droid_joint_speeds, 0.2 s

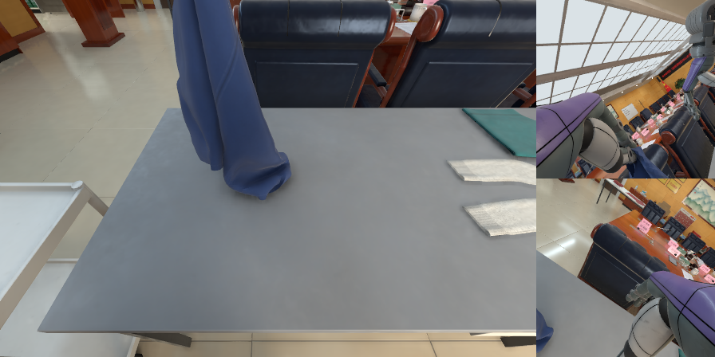R joints 148 34 -65 81 -103 106 -137, 564 -163 1215, 0 0 -100, 100 0 0, 96, tips 15 -12 123, 21 106 124, 4 106 125, -13 107 122. L joints 124 38 -35 86 90 -64 -3, 600 102 1291, 46 -54 -71, -45 54 -71, 0, tips 15 -39 124, 22 -51 126, 4 -48 125, -12 -47 122. Torso joints 328. Base. Head 0 49. Camera 192 0 1205, 66 0 -75, 0 -100 0

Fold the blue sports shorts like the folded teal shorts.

[0.00, 0.00, 0.00, 0.00, 0.00, 0.00, 0.00, 0.00, 0.000, 0.000, 0.000, 0.000, 0.000, 0.000, 0.000, 0.000, 0.000, 0.000, 0.000, 0.000, -0.01, 0.00, 0.00, 0.03, -0.01, 0.01, 0.02, 1.00, 0.000, 0.000, 0.000, 0.000, 0.000, 0.000, 0.000, 0.000, 0.000, 0.000, 0.000, 0.000, 0.000, 0.000, 0.000, 0.00, 0.00, 0.00]
